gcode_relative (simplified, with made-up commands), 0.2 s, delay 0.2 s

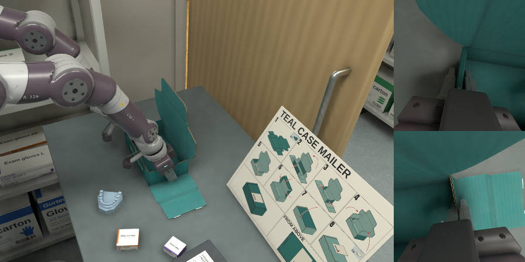R 574 -108 20, 35 0 -94, 1 -100 1, 7. L 586 104 28, 64 5 -77, 0 -100 -7, 21. Base. Camera 266 -808 846, 37 67 -64, 89 -46 4

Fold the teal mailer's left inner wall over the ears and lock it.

T1 G91 G1 X-0.3 Y0.2 Z0.2 A0.0 B0.0 C0.0 S0.0
T2 G91 G1 X0.0 Y0.5 Z-2.7 A2.8 B0.1 C-0.1 S20.6
